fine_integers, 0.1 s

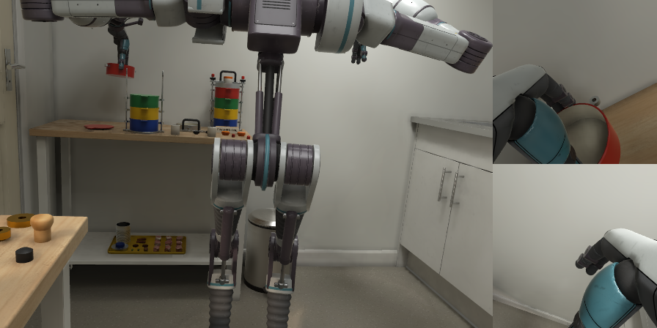R 650 -428 1158, 0 0 -100, 100 0 0, 119, tips 21 -14 152, 30 130 154, 6 130 155. L 639 617 1055, 3 2 -100, -97 -22 -3, 115, tips 21 11 153, 30 -124 155, 6 -125 155. Base. Camera -1186 60 1023, 98 -1 -20, 0 -100 7
64996,-42751,115842,22206,22218,-4,11900,2127,-1355,15192,2995,12956,15361,573,13025,15452,63939,61749,105550,-24352,19373,-159,11511,2104,1107,15264,3006,-12390,15530,557,-12497,15458,0,0,0

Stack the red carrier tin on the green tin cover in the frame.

64969,-42753,115863,22202,22211,-14,11900,2125,-1353,15192,2996,12954,15362,572,13023,15453,61900,58915,109243,-22765,21395,-197,10011,2204,-1384,15732,2837,-11395,15755,697,-11620,15476,2,0,1
